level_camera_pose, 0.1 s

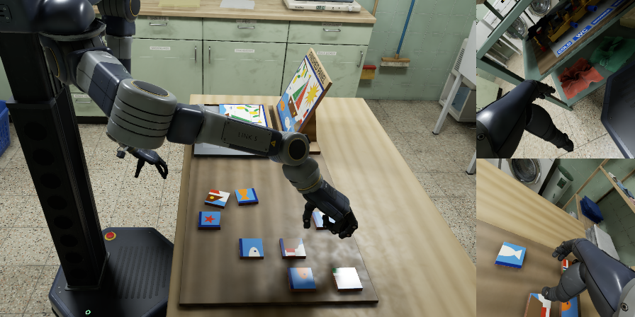R 231 640 625, -1 100 0, 97 1 -23, 64, tips 15 7 124, 24 86 125, 6 86 125, -10 40 66, -21 40 59. L -318 1035 1277, 0 100 0, -100 0 -5, 96, tips 15 12 123, 21 -106 124, 4 -106 125, -13 -107 122, -28 -104 102. Base. Camera 1541, 3 59 81, 100 -5 0
R558660406499600500597501477064t500500500i500500500m500500500r500500500l500500500 L421759569500600500400500495096t500500500i500500500m500500500r500500500l500500500 B500500500

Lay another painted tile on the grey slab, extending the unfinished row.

R563660396500600500600500490064l500500499
